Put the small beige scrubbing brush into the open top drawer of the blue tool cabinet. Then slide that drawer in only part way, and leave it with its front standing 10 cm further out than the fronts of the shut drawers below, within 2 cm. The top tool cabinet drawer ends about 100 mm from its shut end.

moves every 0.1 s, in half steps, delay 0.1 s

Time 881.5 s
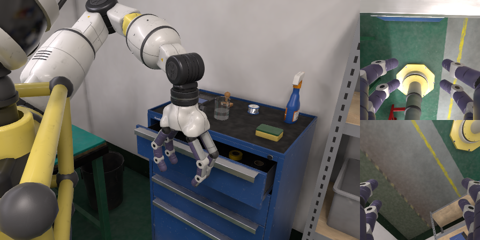C523 R576560197500600500469500595202t529383735i529616735m471616735r471384735e469507159 L505629443501600501579499439107t529567734i529434734m471434734r471566734e430514529

L498488496t500509500
hold
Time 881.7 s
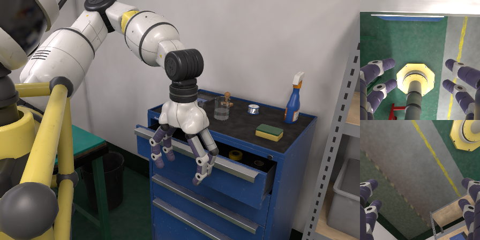C523 R576560197500600500469500595202t529383735i529616735m471616735r471384735e469507159 L505627442501600500579499439123t529575735i529426735m471426734r471574735e429513528

Lr500501500
hold
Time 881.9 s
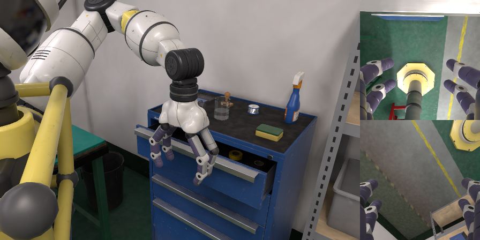C523 R576560197500600500469500595202t529383735i529616735m471616735r471384735e469507159 L505627442500600500579500439129t529577735i529423734m471422734r471578735e429513528

hold
hold
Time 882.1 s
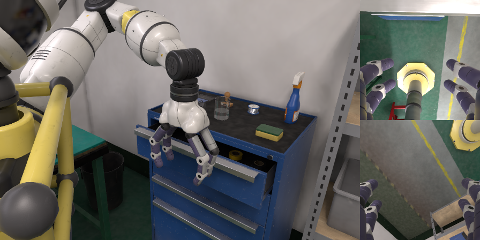C523 R576560197500600500469500595202t529383735i529616735m471616735r471384735e469507159 L505627442500600500579500439129t529578735i529423734m471422734r471578735e430513528

hold
hold
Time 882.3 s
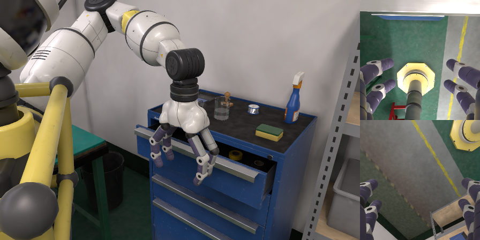C523 R576560197500600500469500595202t529383735i529616735m471616735r471384735e469507159 L505627442500600500579500439129t529578735i529423734m471422734r471578735e430513528

hold
hold
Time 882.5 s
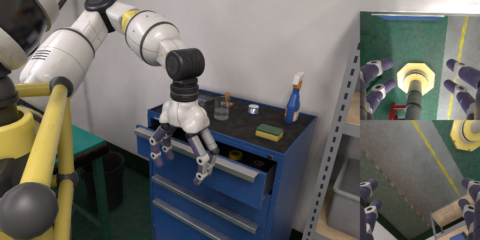C523 R576560197500600500469500595202t529383735i529616735m471616735r471384735e469507159 L505627442500600500579500439129t529578735i529423734m471422734r471578735e430513528

hold
hold
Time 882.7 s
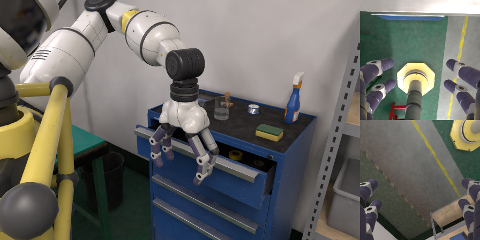C523 R576560197500600500469500595202t529383735i529616735m471616735r471384735e469507159 L505627442500600500579500439129t529578735i529423734m471422734r471578735e430513528

done
